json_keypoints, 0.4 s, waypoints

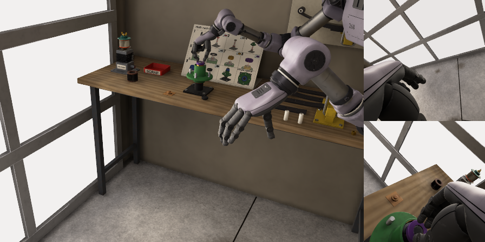R 544 -504 171, 0 0 -100, 96 -29 0, 17, tips 15 31 124, 22 63 125, 5 63 125, -11 40 66, -27 38 59. L 593 425 255, 0 0 -100, -100 0 0, 96, tips 15 12 123, 26 -105 124, 5 -106 125, -16 -106 122, -40 -102 103. Base. Camera 846 1126 644, -12 -89 -44, -99 11 4
{"right": {"points": [544.5, -503.6, 290.7, 526.5, -498.1, 170.8, 562.1, -508.9, 170.7], "thumb": [15.3, 30.8, 124.5], "index": [21.9, 63.0, 125.4], "middle": [5.0, 63.0, 125.4], "ring": [-11.3, 39.9, 66.0], "little": [-27.1, 37.7, 59.2]}, "left": {"points": [592.5, 424.9, 375.1, 534.6, 425.0, 255.1, 650.6, 425.0, 255.2], "thumb": [15.0, 12.0, 123.1], "index": [25.9, -105.4, 124.4], "middle": [5.0, -106.2, 125.3], "ring": [-16.1, -106.3, 121.7], "little": [-39.7, -102.0, 103.2]}, "base": [0.0, 0.0, 0.000]}

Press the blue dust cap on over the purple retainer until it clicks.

{"right": {"points": [536.2, -451.5, 308.9, 502.1, -448.3, 188.9, 570.3, -455.1, 188.9], "thumb": [15.2, 14.3, 124.5], "index": [23.4, 80.0, 125.4], "middle": [5.0, 80.1, 125.4], "ring": [-11.5, 39.7, 66.5], "little": [-27.1, 37.7, 59.4]}, "left": {"points": [592.4, 424.8, 374.8, 534.4, 424.8, 254.8, 650.4, 424.8, 254.9]}, "base": [0.2, 0.0, 0.000]}
